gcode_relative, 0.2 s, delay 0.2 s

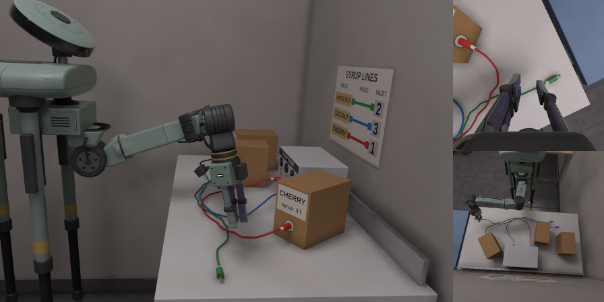R 664 -380 119, 20 -11 -97, -49 -87 0, 30. Base. Camera 542 -1194 500, 11 96 -25, 99 -10 5

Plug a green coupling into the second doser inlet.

G91 G1 X-10.4 Y-3.7 Z-5.4 A0.2 B-0.1 C-13.7 S29.7
